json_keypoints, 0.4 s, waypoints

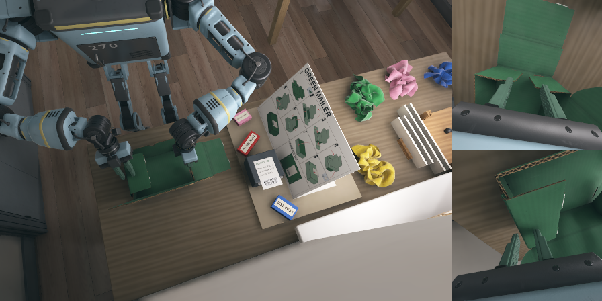R 524 -50 96, 49 18 -85, -12 98 14, 28. L 496 173 90, 1 0 -100, 99 13 1, 53. Base. Camera 862 177 1095, -34 13 -93, 20 98 7
{"right": {"points": [465.1, -72.1, 197.9, 527.0, -73.6, 92.3, 521.1, -26.4, 99.1]}, "left": {"points": [493.9, 174.0, 209.7, 531.8, 178.1, 90.2, 459.3, 168.8, 89.2]}, "base": [0.0, 0.0, 0.000]}

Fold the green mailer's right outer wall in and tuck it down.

{"right": {"points": [466.2, -72.1, 194.3, 527.5, -74.4, 88.5, 521.7, -27.2, 95.0]}, "left": {"points": [493.0, 174.1, 193.5, 519.6, 177.4, 74.1, 471.7, 171.3, 73.0]}, "base": [0.0, 0.1, 0.000]}
